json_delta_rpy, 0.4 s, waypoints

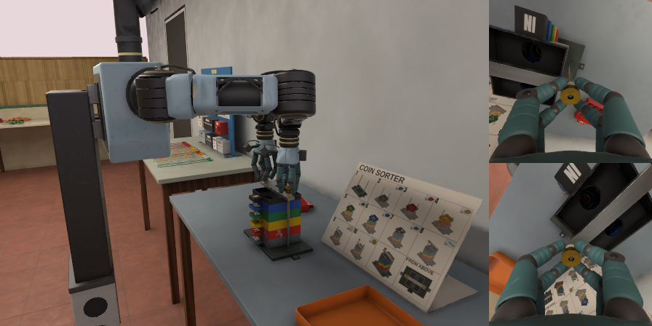R 476 -96 220, 0 0 -100, 73 68 0, 11, tips 19 -14 131, 19 13 131, -19 12 131, -19 -13 131. L 482 65 218, 0 1 -100, -22 97 1, 10, tips 19 14 131, 19 -12 131, -19 -13 131, -19 12 131. Base. Camera -83 -973 567, 41 88 -25, 90 -43 -2

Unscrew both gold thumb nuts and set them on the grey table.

{"right": {"position": {"x": 0.3, "y": 1.2, "z": -0.4}, "rotation": {"roll": 0.0, "pitch": 0.0, "yaw": 0.7}, "grip": 0.26, "thumb": {"thumb_x": 0.0, "thumb_y": -7.9, "thumb_z": -0.3}, "index": {"index_x": 0.0, "index_y": 8.9, "index_z": 0.1}, "middle": {"middle_x": 0.0, "middle_y": 10.8, "middle_z": 0.4}, "ring": {"ring_x": 0.0, "ring_y": -9.1, "ring_z": -0.2}}, "left": {"position": {"x": -0.7, "y": 0.8, "z": 0.2}, "rotation": {"roll": -0.1, "pitch": 0.1, "yaw": 0.6}, "grip": 0.25, "thumb": {"thumb_x": -0.1, "thumb_y": 8.2, "thumb_z": 0.6}, "index": {"index_x": 0.0, "index_y": -10.8, "index_z": 0.3}, "middle": {"middle_x": 0.0, "middle_y": -9.6, "middle_z": 0.6}, "ring": {"ring_x": 0.0, "ring_y": 11.0, "ring_z": 0.0}}, "base": {"forward": 0.0, "left": -0.1, "turn_left": 0.0}}
